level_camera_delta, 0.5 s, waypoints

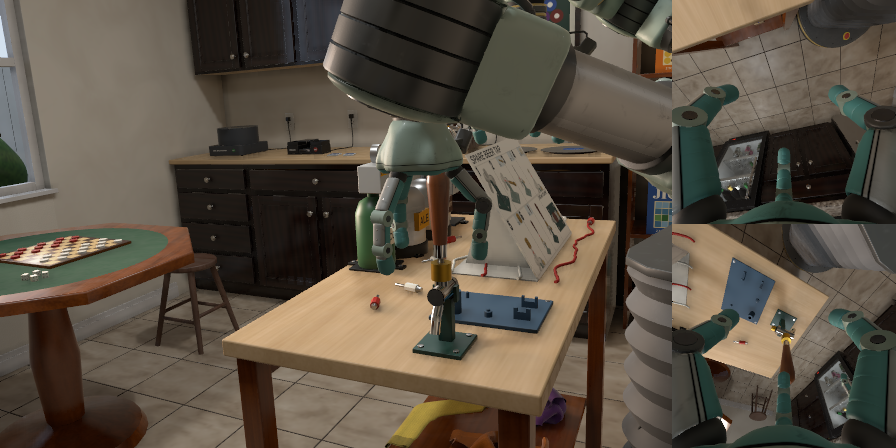R 276 76 908, 0 100 0, -52 0 -85, 110, tips 0 -63 147, 54 31 147, -55 31 147. L 88 182 674, 0 100 -1, 97 0 -25, 110, tips 0 63 146, 55 -32 147, -55 -32 147. Base. Camera 411, -1 21 98, 100 7 0

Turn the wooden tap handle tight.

R508500500500500499500t500500500i500500499m500500500 L500500500500500500501t500500500i500500500m500500500 B500500500
